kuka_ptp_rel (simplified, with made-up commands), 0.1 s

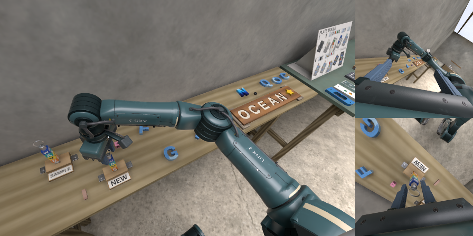R joints 95 5 -82 66 -89 99 -163, 520 14 132, 0 0 -100, -70 71 0, 35. L joints 22 53 23 130 -59 65 5, 352 203 339, 37 -93 -7, -85 -37 38, 110. Torso joints 287. Base. Camera 218 28 632, 46 -44 -77, -61 -79 9

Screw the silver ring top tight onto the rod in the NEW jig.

; hold
